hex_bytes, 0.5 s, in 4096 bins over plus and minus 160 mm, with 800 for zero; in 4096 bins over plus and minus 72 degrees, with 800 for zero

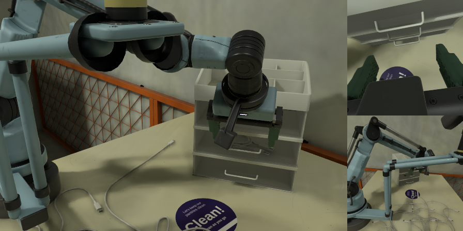R 134 244 516, 18 81 56, 95 0 -30, 94. Camera 1151, 0 37 93, 100 0 0

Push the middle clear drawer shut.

8017FE7F6800800800000
